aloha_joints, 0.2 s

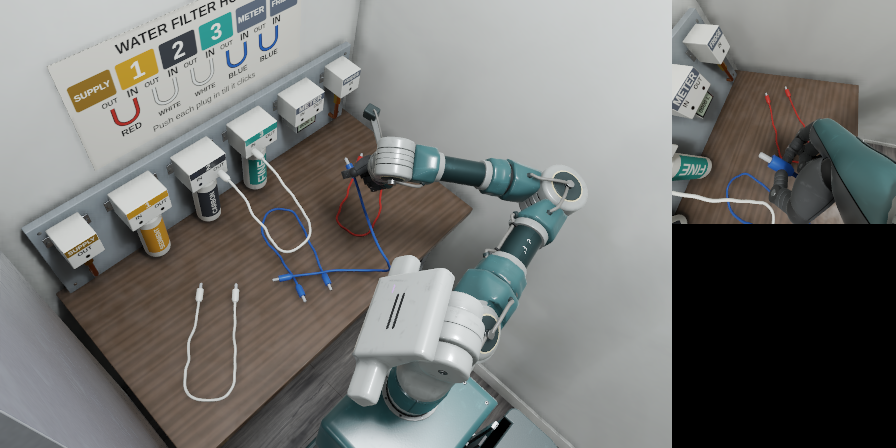R joints 131 85 -117 130 -109 92 -27, 458 -335 1029, 57 33 -75, -6 -90 -43, 1, tips 20 34 106, 18 57 108, 6 45 63, -10 43 56, -22 42 51. Torso joints 640. Base. Camera 29 258 1916, 34 -45 -83, -71 -70 9
[2.290, 1.491, -2.046, 2.264, -1.897, 1.597, -0.471, 0.01, 0.020, 0.034, 0.106, 0.018, 0.057, 0.108, 0.006, 0.045, 0.063, -0.010, 0.043, 0.056, -0.022, 0.042, 0.051, 0.640, 0.000, 0.000, 0.000]

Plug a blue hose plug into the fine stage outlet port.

[2.203, 1.400, -2.080, 2.130, -1.870, 1.493, -0.555, 0.00, 0.021, 0.052, 0.096, 0.023, 0.040, 0.096, 0.006, 0.045, 0.063, -0.010, 0.042, 0.056, -0.021, 0.041, 0.051, 0.640, 0.000, 0.000, 0.000]
